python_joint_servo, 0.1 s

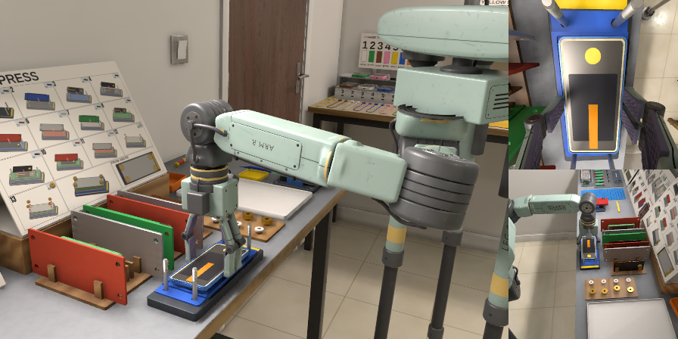R joints -43 99 81 112 79 97 80, 660 -98 890, 0 5 -100, -49 87 5, 74. Torso joints 617. Base. Camera 1034 572 1306, -54 -78 -31, -83 56 3
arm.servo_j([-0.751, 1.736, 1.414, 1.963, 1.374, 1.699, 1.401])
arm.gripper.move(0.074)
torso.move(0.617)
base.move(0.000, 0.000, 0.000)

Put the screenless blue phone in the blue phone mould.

arm.servo_j([-0.745, 1.737, 1.415, 1.963, 1.374, 1.698, 1.395])
arm.gripper.move(0.062)
